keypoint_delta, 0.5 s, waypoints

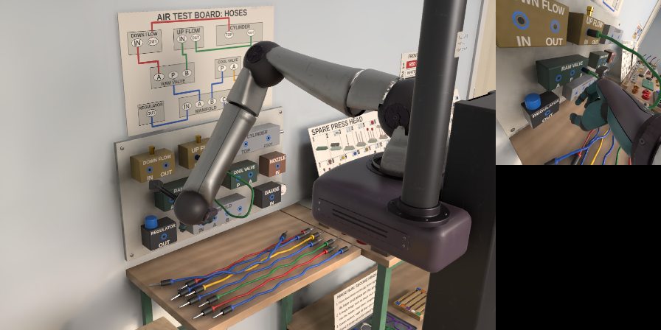R -157 602 1177, -34 84 42, 41 -27 87, 10, tips 15 29 124, 15 64 125, 6 44 74, -10 40 66, -21 39 59. Base. Camera 1604, 0 35 94, 100 0 0

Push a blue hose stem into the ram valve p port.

R503550507460492433439502431t500501500i500500500m500500500r500500499l499500499 B500500500
